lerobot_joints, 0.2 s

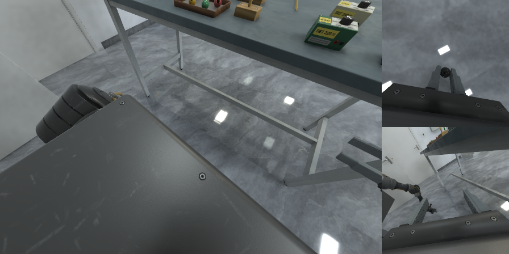R joints 89 73 -99 128 -11 19 -90, 455 -184 743, 23 94 -26, 94 -28 -20, 85. L joints 21 38 -120 65 3 -42 -13, 187 439 66, 19 28 -94, 82 -57 0, 23. Torso joints 373. Head 42 60. Camera 100 45 1052, 37 33 -87, 67 -74 0
{"right_j1.pos": 89.4, "right_j2.pos": 72.9, "right_j3.pos": -98.7, "right_j4.pos": 128.0, "right_j5.pos": -10.7, "right_j6.pos": 19.0, "right_j7.pos": -89.6, "right_grip.pos": 77, "left_j1.pos": 21.4, "left_j2.pos": 37.5, "left_j3.pos": -120.1, "left_j4.pos": 65.2, "left_j5.pos": 2.6, "left_j6.pos": -42.4, "left_j7.pos": -13.0, "left_grip.pos": 21, "t1.pos": 373.3, "pan.pos": 42.0, "tilt.pos": 60.1}

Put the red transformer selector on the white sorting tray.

{"right_j1.pos": 89.5, "right_j2.pos": 72.8, "right_j3.pos": -98.9, "right_j4.pos": 128.0, "right_j5.pos": -10.5, "right_j6.pos": 19.0, "right_j7.pos": -89.7, "right_grip.pos": 77, "left_j1.pos": 21.3, "left_j2.pos": 37.3, "left_j3.pos": -120.0, "left_j4.pos": 64.7, "left_j5.pos": 2.6, "left_j6.pos": -42.2, "left_j7.pos": -13.0, "left_grip.pos": 0, "t1.pos": 398.6, "pan.pos": 42.0, "tilt.pos": 60.0}
